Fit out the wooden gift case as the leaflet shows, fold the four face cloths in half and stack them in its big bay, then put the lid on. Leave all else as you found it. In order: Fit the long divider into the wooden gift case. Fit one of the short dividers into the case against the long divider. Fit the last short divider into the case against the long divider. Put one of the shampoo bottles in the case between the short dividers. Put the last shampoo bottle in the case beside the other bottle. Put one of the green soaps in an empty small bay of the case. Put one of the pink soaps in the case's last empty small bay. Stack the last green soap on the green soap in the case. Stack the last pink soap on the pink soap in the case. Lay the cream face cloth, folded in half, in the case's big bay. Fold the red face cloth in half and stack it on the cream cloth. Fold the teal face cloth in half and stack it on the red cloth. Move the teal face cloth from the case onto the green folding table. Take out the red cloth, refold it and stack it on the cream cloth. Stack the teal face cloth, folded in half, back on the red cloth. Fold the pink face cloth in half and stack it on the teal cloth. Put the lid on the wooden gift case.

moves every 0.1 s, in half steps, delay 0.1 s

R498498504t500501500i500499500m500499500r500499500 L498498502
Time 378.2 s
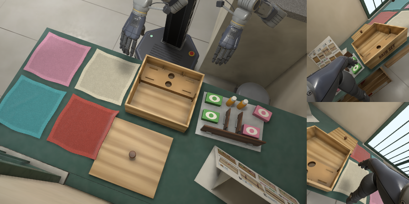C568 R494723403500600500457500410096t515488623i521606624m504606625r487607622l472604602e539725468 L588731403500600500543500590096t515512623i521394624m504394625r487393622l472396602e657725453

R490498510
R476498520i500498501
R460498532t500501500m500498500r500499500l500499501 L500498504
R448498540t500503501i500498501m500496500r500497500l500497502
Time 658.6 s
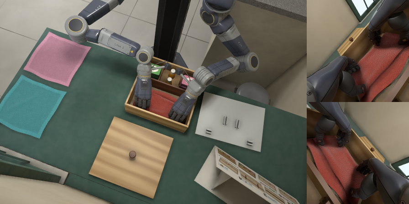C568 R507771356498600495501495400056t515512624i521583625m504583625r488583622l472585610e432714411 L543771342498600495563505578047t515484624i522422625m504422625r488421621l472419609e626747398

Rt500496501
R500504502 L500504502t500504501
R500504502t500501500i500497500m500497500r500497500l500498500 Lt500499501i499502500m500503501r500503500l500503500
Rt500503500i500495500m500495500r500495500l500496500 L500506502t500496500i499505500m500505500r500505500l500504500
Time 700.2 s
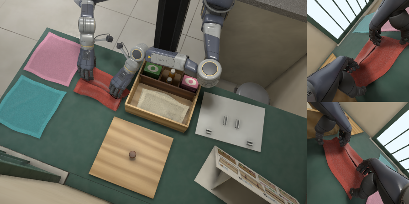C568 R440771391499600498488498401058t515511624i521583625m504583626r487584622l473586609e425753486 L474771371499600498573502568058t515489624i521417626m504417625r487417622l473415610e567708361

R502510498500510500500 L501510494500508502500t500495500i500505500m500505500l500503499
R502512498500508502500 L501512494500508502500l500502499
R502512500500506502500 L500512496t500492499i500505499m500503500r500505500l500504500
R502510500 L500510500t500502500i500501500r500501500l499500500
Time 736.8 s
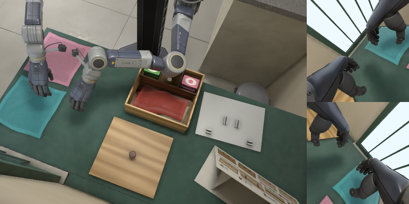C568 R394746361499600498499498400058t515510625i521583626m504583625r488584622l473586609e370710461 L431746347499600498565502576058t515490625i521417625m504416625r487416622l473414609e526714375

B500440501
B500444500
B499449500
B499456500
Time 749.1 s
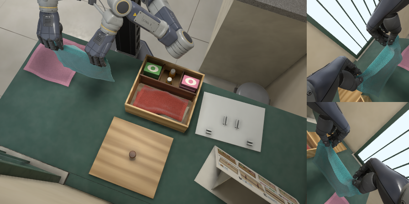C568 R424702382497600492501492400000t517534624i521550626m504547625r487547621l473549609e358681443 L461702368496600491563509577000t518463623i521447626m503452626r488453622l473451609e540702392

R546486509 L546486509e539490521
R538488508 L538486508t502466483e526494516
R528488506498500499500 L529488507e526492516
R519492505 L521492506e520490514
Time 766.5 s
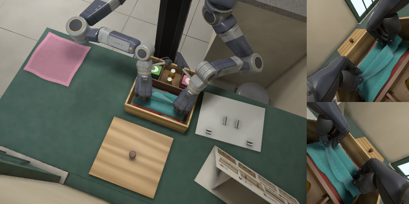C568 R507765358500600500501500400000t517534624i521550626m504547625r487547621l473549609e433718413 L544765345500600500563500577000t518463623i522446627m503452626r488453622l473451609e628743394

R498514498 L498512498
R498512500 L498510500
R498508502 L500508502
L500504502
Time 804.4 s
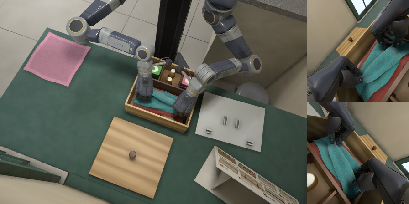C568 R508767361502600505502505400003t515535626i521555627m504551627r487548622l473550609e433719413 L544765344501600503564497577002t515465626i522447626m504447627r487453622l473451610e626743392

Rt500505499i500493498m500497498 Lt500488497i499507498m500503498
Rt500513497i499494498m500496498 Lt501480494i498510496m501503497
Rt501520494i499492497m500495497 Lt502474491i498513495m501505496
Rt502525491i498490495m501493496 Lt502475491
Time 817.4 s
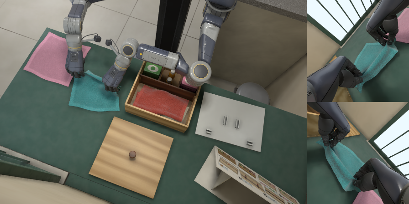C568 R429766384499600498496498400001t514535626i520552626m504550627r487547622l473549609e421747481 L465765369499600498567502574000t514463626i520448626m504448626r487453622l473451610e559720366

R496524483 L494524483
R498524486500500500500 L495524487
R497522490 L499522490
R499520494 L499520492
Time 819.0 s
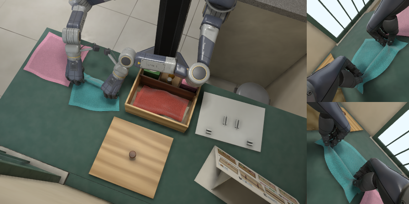C568 R428773381502600503496503400001t514535626i520551626m504550627r487547622l473549609e421748478 L464772366501600504567496574000t514463626i520448626m504448626r487453622l473451610e559722366

R517496528504500498500 L517498528504500498500
R517500530 L517500530
R515500528 L515500530502500498500
R515500528502500500500 L517502528
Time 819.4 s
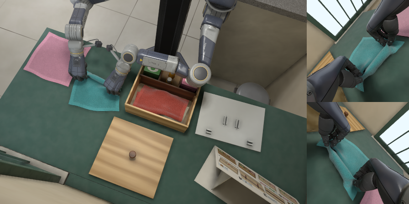C568 R431773387502600505496505400001t514535626i520551626m504550627r487547622l473549609e423749482 L467772372502600506567494574000t514463626i520448626m504448626r487453622l473451610e560723367

R517502530504500498500 L517502528502500500500
R515502530 L515502530e504500498
R513500528500500500500 L513502528500500500500
R512500523498500502500 L512500523
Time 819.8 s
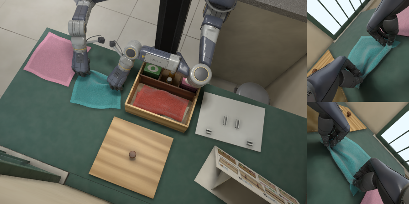C568 R434773393503600506496506400001t514535626i520551626m504550627r487547622l473549609e425751487 L470773378502600506567494574000t514463626i520448626m504448626r487453622l473451610e561724366

R510500517e508502519 L510500517498500500500
L507500511
hold
R502500502
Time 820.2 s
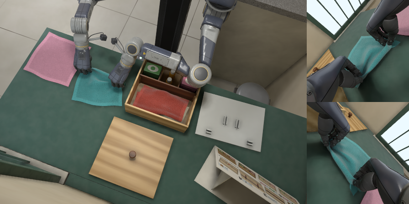C568 R435773395502600505496505400001t514535626i520551626m504550627r487547622l473549609e427751489 L471773381502600505567494574000t514463626i520448626m504448626r487453622l473451610e561724367

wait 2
L502498500
R502498500
L502500498
L504500498
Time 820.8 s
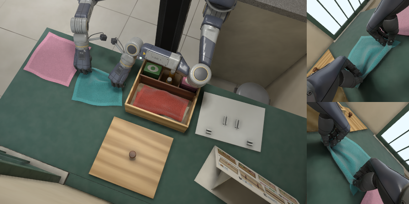C568 R435773395503600505496505400001t514535626i520551626m504550627r487547622l473549609e427752489 L471773380502600505567494574000t514463626i520448626m504448626r487453622l473451610e561724367

hold
hold
hold
R500500500496500502500t502522493i500492497m501494497r500501500l499501500 L500498500498500502500t502479492i500512495m500505497r500498500l500499500
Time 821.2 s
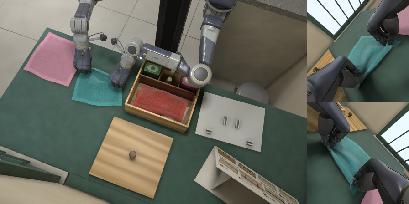C568 R435773395503600505496506400001t514535626i520551626m504550627r487547622l473549609e427752489 L471773380502600505567494574000t514463626i520448626m504448626r487453622l473451610e561724366

R500500500494498503500t502515496i501496498m501498498r500504500l499503500 L500496498496500504500t502486495i501507497m500502498r500496500l499497500
R500498498494498503500t501500498i501509500m500510498r499517502l499515501 L500498498496500504500t501502498i501493499m500492499r499483502l498485501
R500498498t500504499i500504500m500504499r500507500l499507500 L500498498496500502500t500499499i500498499m500498500r500492500l499492500
R500498498498500502500t500495499i500512499m500513499r501507499l501509500 L500498498t500508499i499488499m501490500r500489500l500488500
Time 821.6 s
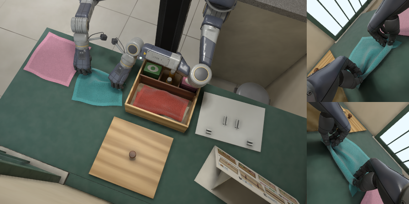C568 R435774394501600502497502400005t515536624i521557626m504556625r487558623l471559610e428753490 L471773379501600502567498574005t515463624i521443626m504443625r487442623l471440610e561724366

R500496496t500498500i500506498m500504500r501501499l501502500 L500496496498500502500t500505500i499494499m500496500r501498498l501497499
R500492496498500500500t500489499i500512498m500511500r500511500l500509500 L500492496498500502500t500512500i500488500m500489500r500492499l501490499
R500486498496500502500t500497500i500502500m500502500r500505500l500505500 L500488498496500502500t500504500i500498500m500497500r500496500l501497499
R498478496t500490500i500508501m500509500r500511500l500511500 L500480498t500510500i500492500m500490500r500490500l500490500
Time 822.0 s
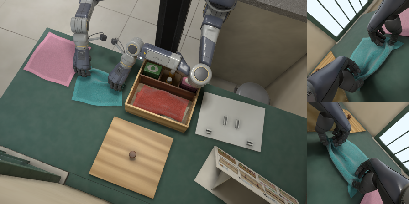C568 R434772393500600500497500400022t515529624i521567625m504565625r487565622l472566609e428753490 L470771378500600500567500574024t515473624i521433625m504434625r487436621l473433609e561723366

R499472494t500485500i500513501m500515500r500514500l500515500 L500474496t500515500i500486500m500485500r500485500l500485500
R497468488t500481500i500518500m500519500r500520500l499519500 L499470492t500518500i500483500m500482500l500484500
R496466479t500499500i500499500m500501500r500501500l501501499 L498466486t500501500i500499500m500499500r500498500l500499500
R489470469t500498500i500501500m500502500r500503500l501502499 L494468477t500503500i500498500m500498500r500495500l500497500e501478494
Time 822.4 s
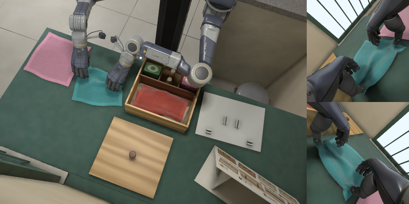C568 R433766390500600499497499400052t515514625i521580626m504580626r488580622l471582610e423749486 L470765376500600500567500574052t515487625i521420625m504419625r487422622l472418609e561721366

R486476458m500499500r500499500 L491474469t500499500i500501500m500501500r500498500l500499500e503480494
R482482448l500504500 L488484460m500498500l500497500e498488498
R480490440t500504500i500496500m500496500r500496500l500496500 L487492454t500495500i500505500m500505500r500505500l500504500e500492498
R479500437t501506499i500496499m500498499 L487500452i500502500m500502500l500506500
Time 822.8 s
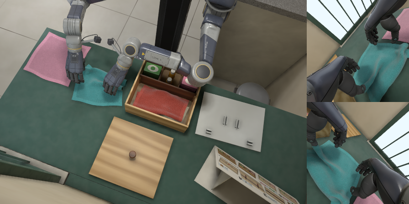C568 R429762379500600500497500400048t515515624i521578626m504578626r488579622l472581609e417744475 L467762368500600500567500574048t515485625i521422625m504422626r487421622l472419610e561717365

R479506437t500503500i500497500m500497500l500497500 L487506454t500497500i500503500m500503500r500503500l500502500
R482510446t500504500i500495500m500495500r500494500l500495500e490484459 L488512460t500495500i500505500m500505500r500505500l500504500
R485514456r500494500l500495500 L490514467r500505500l500504500
R488514466t500504500i500495500m500495500r500494500l500495500 L493514475t500495500i500505500m500506500r500505500l500504500
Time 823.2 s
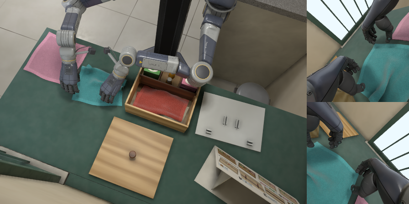C568 R424765367500600500497500400036t515521624i521572626m504573625r488571622l472574609e415740465 L464764358500600500567500574037t515479625i521427625m504427626r487428622l473425609e560718365

R492512477t500504500i500495500m500495500r500496500l500495500 L496512483t500495500i500505500m500506500r500505500l500504500
R497506490t500504500m500495500 Lt500498500i500502500m500502500l500505500
Rt500501500i500499500m500499500 L502502500t500495499i500503500m500502500
R504498502t500505499i500497499m500498499 Lt500498500m500501500
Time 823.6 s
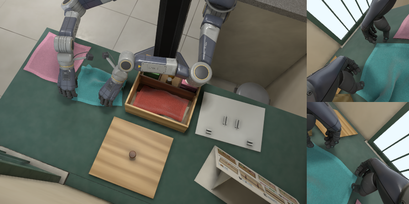C568 R423767363500600499497499400027t515525624i521567626m504568625r488567622l472569609e416741463 L463766356500600500567500574028t515475625i521431625m504432626r487433622l473430609e560719366

Rt500502500i500499500m500499500 Lt500495499i500503499m500503499
Rt500504499i500497499 Lt500501500i500501500m500501500
Rt500507498i500496499m500497499 Lt499500500
R504498500t500499500i500501500m500501500 Lt500501500
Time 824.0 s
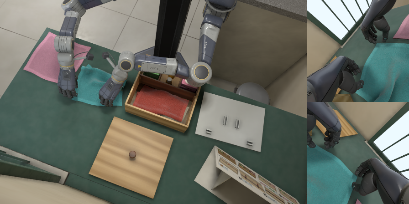C568 R423767363500600499497499400021t515529623i521564625m504566625r488567622l472569609e416741463 L463766356500600500567500574024t515473624i521433625m504433625r487433622l473431609e560719366

Rm500501500
R504496500
hold
hold
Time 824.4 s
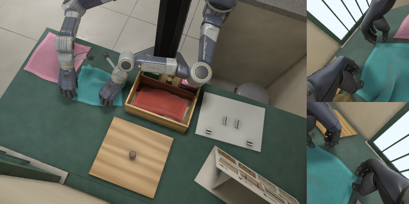C568 R423766363500600499497499400025t515527624i521567625m504567625r488567622l472569609e416741463 L463766356500600500567500574024t515473624i521433625m504433626r487433622l473431609e560719366

hold
R502512500500502500500t500504500i500496500m500496500r500494500l500495500 L504510502t500496500i500505500m500506500r500505500l500505500
R504524500502502498500 L506524505
R504530500i500496500m500495500l500495500 L507530507i500505500r500505500l500505500
R504528500t500503500i500497500m500496500 L506528505t500497501e502510502
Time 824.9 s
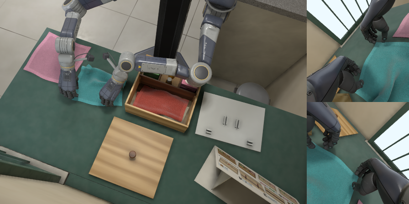C568 R423770363501600500496500400018t515530624i521563625m504564625r488562622l472565609e417743463 L463769357500600500567500574017t515470624i521437625m504438626r487437622l473435610e560722366

R504526502t500499500i500501500m500501500 L506526505t500497499i500503499m500502499e500506502
R502520502t500505499i500497500m500499500 L504522504t500499500i500501500m500501500
R502512502t499500500i500499500 L504514502t500499500
R502506502t500506498i500496499m500497499 L504506500m500499500
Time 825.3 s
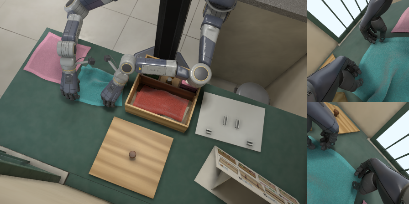C568 R424775363501600500496500400014t515533624i521561625m504562625r488561622l472563609e418745464 L464775357500600500567500574012t516467624i521440625m504440625r487439622l473436610e561723366

Rt500500501i500500501m500499500
R502500500t500502500i500498500r500494500l500495500
Rt501507499i500496499m500498500
Rt501512496i500493497m500496499r500494499l501494500
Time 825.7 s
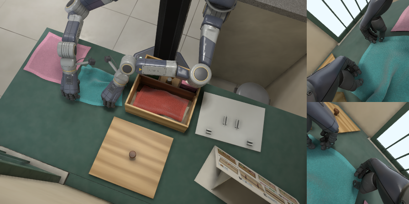C568 R424776363501600500496500400010t515535624i521559625m504560625r488559622l472561609e419745464 L464775357500600500567500574012t515467624i521440625m504439625r487439622l473437610e561723366

Rt501507498i500495498m500497499
Rt500499500i500499500m500499500r500498500
R502500502500500502500t499490503i500506502m500503501r500506500l500504500 L502502502500500498500
R502502502l500506500 L500502502
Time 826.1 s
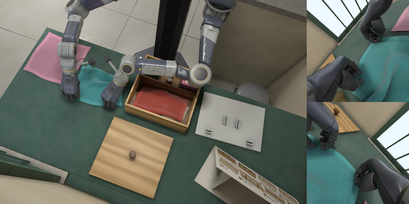C568 R424776363500600500496500400000t516541622i521555624m504557624r488554622l473556609e419745464 L464775357500600500567500574012t515467624i521440625m504439625r487439622l473437610e560723367

R502498500500500500500m500503501r500506500l500506500 L502498500500500502500
R502496500i500503501m500503501 L504496500500500502500
Rt500498501i500503501
hold
